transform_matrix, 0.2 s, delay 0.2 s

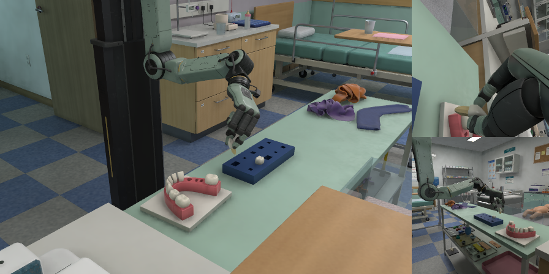R 531 -107 134, -4 -55 -83, 92 -34 18, 5, tips 19 39 149, 22 73 150, 8 53 81, -13 50 72. Camera 1185 -882 605, -64 65 -41, 71 70 0
matrix: 0.379 0.925 -0.040 0.531 0.764 -0.337 -0.550 -0.107 -0.522 0.178 -0.834 0.134; gripper: 0.005; thumb: 0.019 0.039 0.149; index: 0.022 0.073 0.150; middle: 0.008 0.053 0.081; ring: -0.013 0.050 0.072

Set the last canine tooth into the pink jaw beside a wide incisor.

matrix: 0.518 0.817 -0.254 0.521 0.618 -0.562 -0.550 -0.177 -0.592 0.128 -0.796 0.137; gripper: 0.000; thumb: 0.020 0.044 0.148; index: 0.022 0.068 0.149
